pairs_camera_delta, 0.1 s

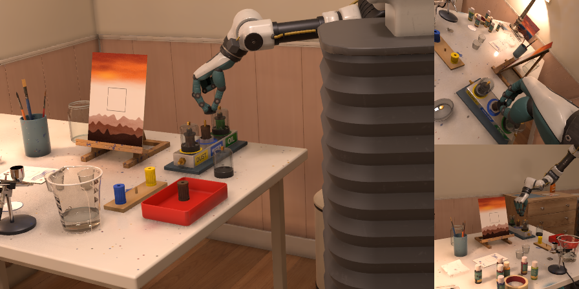R -17 -97 1818, 6 95 31, -97 -2 23, 4, tips 16 37 123, 24 57 125, 6 56 124, -10 43 56, -22 42 51. Base. Camera 1338, -6 -95 -31

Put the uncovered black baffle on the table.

position x=+31 y=+34 z=-20 rotation rx=+0.0 ry=+2.3 rz=+0.8 grip=-4 thumb thumb_x=+1 thumb_y=+12 thumb_z=-4 index index_x=-2 index_y=-8 index_z=-3 middle middle_x=+0 middle_y=-5 middle_z=-2 ring ring_x=+0 ring_y=+0 ring_z=+0 little little_x=+0 little_y=+0 little_z=+0 | base forward=+0 left=+0 turn_left=+0.0
